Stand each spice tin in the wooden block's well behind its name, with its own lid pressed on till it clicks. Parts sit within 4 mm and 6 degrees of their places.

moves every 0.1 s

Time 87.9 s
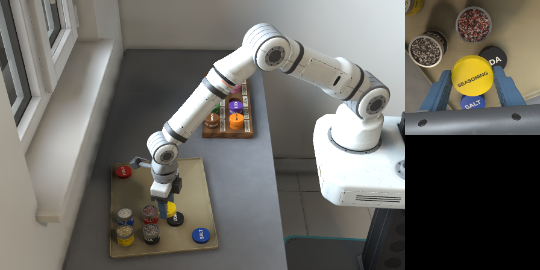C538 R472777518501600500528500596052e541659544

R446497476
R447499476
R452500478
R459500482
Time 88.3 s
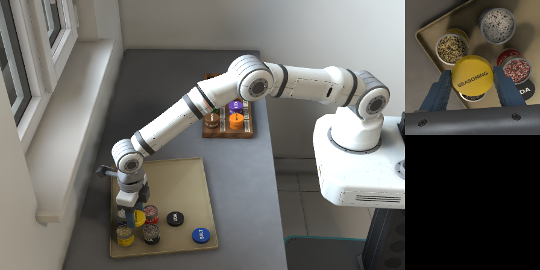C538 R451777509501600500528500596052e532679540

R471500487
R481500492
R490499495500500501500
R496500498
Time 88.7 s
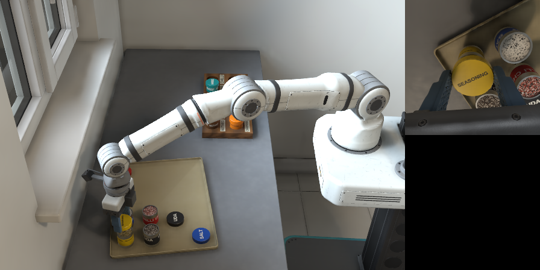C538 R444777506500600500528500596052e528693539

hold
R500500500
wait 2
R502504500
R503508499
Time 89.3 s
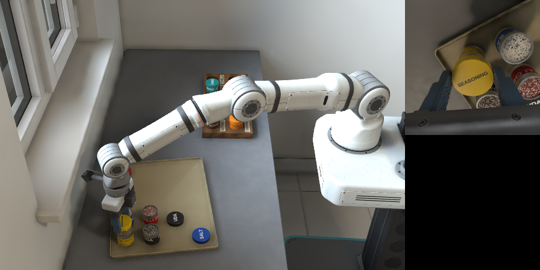C538 R444777506500600500528500596052e528693538

R503510499
R502509499
R501509500
R500510500
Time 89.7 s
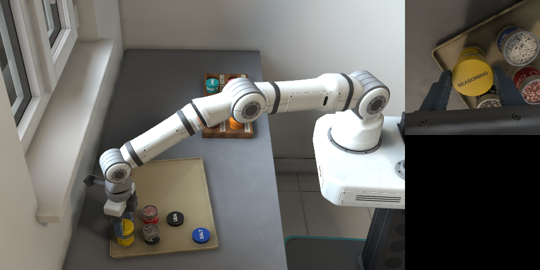C538 R445782505500600500528500596052e528695538

R500510500
R500509500
R500508500
R500507500
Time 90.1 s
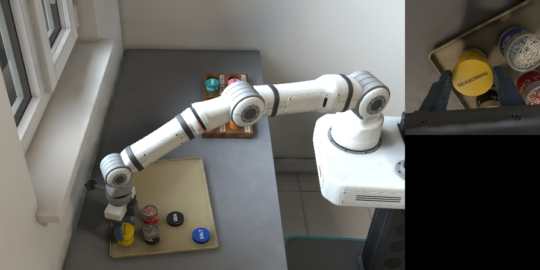C538 R445785505500600500528500596052e527697538

R500508500
R500510500
hold
hold
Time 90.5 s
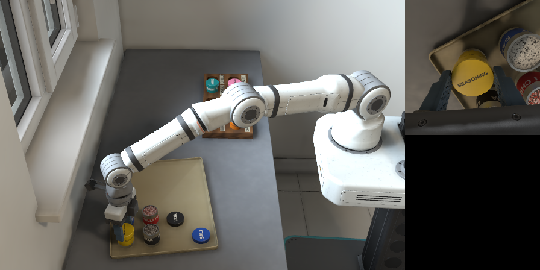C538 R445785505500600500528500596052e527698538

R500497501
R501482502
R502461506
R505447511500501500500
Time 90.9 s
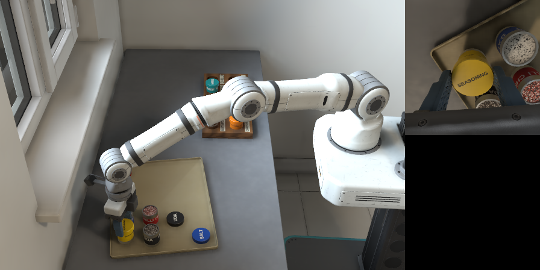C538 R445781506500600500528500596052e528691539

R508451521
R512464531500501500500
R516479543500501500500
R519491550
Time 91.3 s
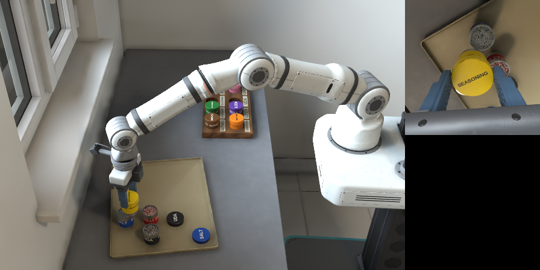C538 R450763519499600500529501596052e533671546

R520498554500501499500
R521499555500502499500
R521499555
R521499555501501500500
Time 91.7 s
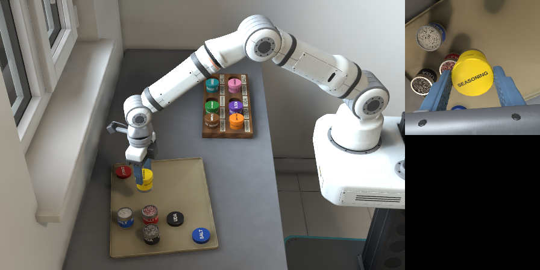C538 R459762541500600499531501595052e538658558

R521500555501501500500
R521499555
R521499555500502500500
R521499555
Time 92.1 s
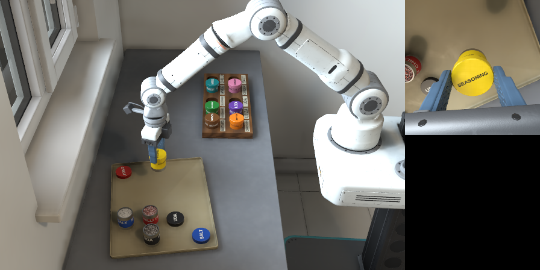C538 R467762565499600500533501594052e543649569

R521500555
R521499555500501499500
R520499555
R521499555501502500500
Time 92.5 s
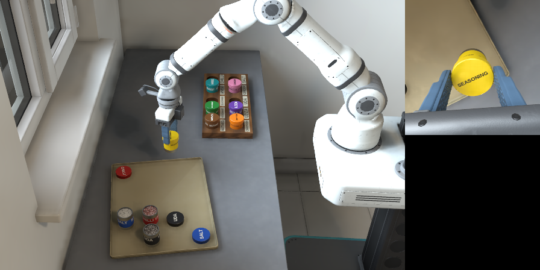C538 R476762588500600499534501594052e547644581

R521499555501502500500
R521500554
R520500555500501499500
R520500555
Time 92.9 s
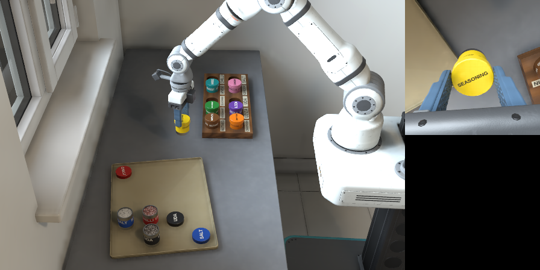C538 R485763611500600499536501593052e552642593

R521499555500501500500
R521499555501502500500
R521499555
R520500554500501500500
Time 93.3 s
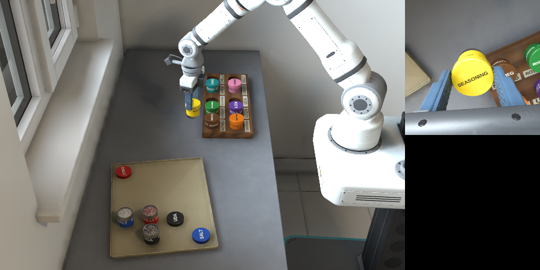C538 R493762634500600500538500593052e556642604

R520500555500501500500
R521500555
R521502555501501500500
R520505554501502500500
